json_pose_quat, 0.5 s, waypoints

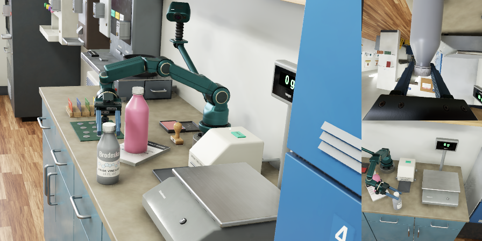R 432 197 166, 19 92 -34, -98 20 0, 42. Camera 798 1643 680, -36 -88 -30, -93 36 6
{"arm": {"position": [0.432, 0.197, 0.166], "rotation": [0.447, -0.516, 0.635, 0.363], "gripper": 0.042}}

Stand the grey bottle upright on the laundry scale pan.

{"arm": {"position": [0.423, 0.209, 0.188], "rotation": [0.442, -0.525, 0.628, 0.368], "gripper": 0.027}}
